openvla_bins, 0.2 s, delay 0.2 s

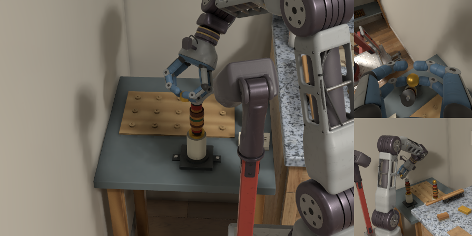R 9 -48 1444, -40 92 2, -82 -36 45, 9, tips 19 -17 129, 18 9 127, -18 18 130, -18 -19 130. Camera 1118, -2 -77 -64

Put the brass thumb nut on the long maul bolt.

130 127 128 128 128 128 18 128 128 128 128 128 128 128 128 128 128 128 128
